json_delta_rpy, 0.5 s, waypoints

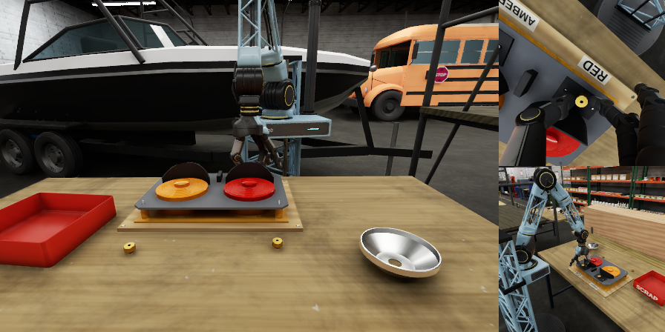R 460 -174 73, 1 0 -100, -44 90 -1, 21, tips 0 -24 176, 30 100 174, 0 21 178, -30 100 174. Base. Camera 1264 -262 341, -95 10 -31, 11 99 -1

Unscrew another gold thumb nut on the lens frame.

{"arm": {"position": {"x": 0.8, "y": 0.5, "z": -0.3}, "rotation": {"roll": 0.5, "pitch": 0.2, "yaw": -44.9}, "grip": 0.19, "thumb": {"thumb_x": 0.0, "thumb_y": -3.6, "thumb_z": -0.9}, "index": {"index_x": 0.0, "index_y": 0.4, "index_z": -0.3}, "middle": {"middle_x": 0.0, "middle_y": 3.2, "middle_z": -0.1}, "ring": {"ring_x": 0.0, "ring_y": 0.4, "ring_z": -0.3}}, "base": {"forward": 0.1, "left": 0.0, "turn_left": 0.0}}
